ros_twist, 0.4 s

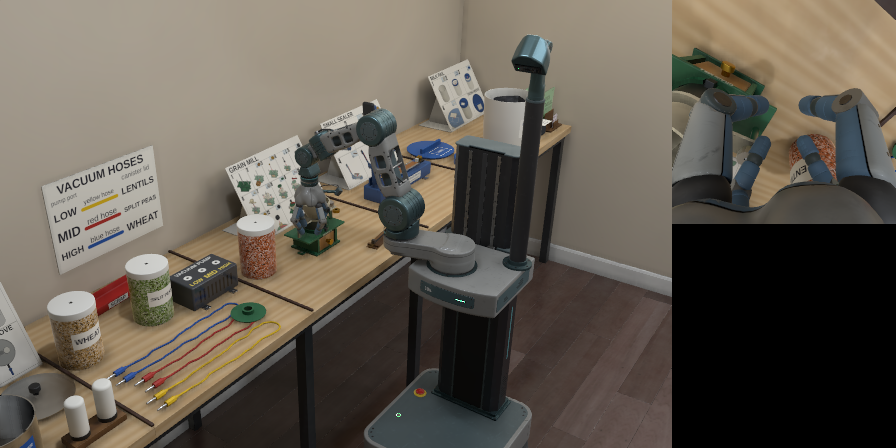R 128 -504 138, 1 0 -100, 97 -26 0, 55, tips 0 -37 158, 37 0 157, 0 37 158, -38 0 157. Base. Camera 1881 920 1280, -71 -54 -45, -60 80 -1

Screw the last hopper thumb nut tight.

twist: {linear: {x: 0.000, y: -0.005, z: 0.050}, angular: {x: 0.00, y: 0.02, z: -0.06}}
gripper: {position: 0.045}
thumb: {thumb_x: 0.000, thumb_y: 0.012, thumb_z: 0.000}
index: {index_x: -0.013, index_y: 0.000, index_z: 0.000}
middle: {middle_x: 0.000, middle_y: -0.015, middle_z: 0.000}
ring: {ring_x: 0.014, ring_y: 0.000, ring_z: 0.000}
cmd_vel: {linear: {x: 0.000, y: 0.000}, angular: {z: 0.000}}
